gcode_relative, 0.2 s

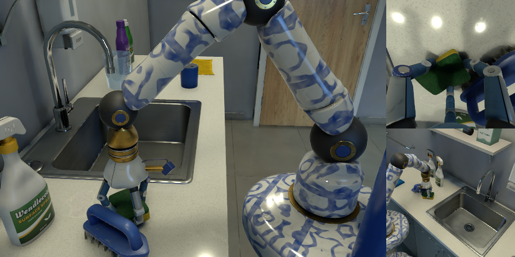R 399 299 932, 1 0 -100, -14 99 0, 58, tips 0 -41 147, 30 17 147, -32 17 147. Camera -48 668 1450, 52 -71 -48, -81 -59 0

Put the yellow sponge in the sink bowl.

G91 G1 X13.3 Y-1.7 Z0.1 A0.0 B0.0 C0.0 S43.2
